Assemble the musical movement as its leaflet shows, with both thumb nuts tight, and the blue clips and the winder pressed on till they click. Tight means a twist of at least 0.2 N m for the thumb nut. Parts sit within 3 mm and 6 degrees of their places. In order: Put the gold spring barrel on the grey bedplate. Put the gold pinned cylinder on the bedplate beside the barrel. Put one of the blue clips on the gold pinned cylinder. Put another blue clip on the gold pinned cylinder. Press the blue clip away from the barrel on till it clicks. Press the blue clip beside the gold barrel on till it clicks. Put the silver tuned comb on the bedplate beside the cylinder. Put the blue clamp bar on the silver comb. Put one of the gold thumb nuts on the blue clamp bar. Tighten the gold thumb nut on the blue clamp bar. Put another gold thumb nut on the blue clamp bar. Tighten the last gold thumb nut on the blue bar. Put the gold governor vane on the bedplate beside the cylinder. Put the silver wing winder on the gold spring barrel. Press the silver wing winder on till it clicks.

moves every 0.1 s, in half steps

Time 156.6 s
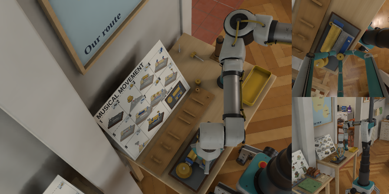C562 R522814340500600500586500450035t500476700i520511699m479512700e553718423

R500498498500350500500
R500498498500350500500
R502498498500352500500
R500496498500352500500
R502498498500354500500
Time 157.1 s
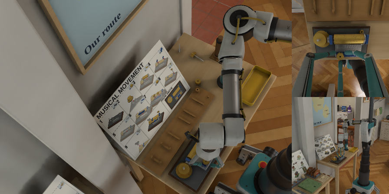C562 R522814340500600500587500549035t500476700i520511699m479512700e551711421

R500498498500370500500
R502498498500394500500
R500498498500432500500
R500498498500464500500
hold
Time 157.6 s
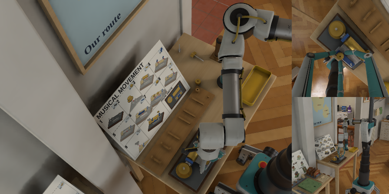C562 R522814340500600500538500593035t500476700i520511699m479512700e550708420

hold
hold
R502498498
Rt500506500i495497500m506497500
Rt500512500i491495500m510494500
R502498498500502500500t500505499i495497499m506496498
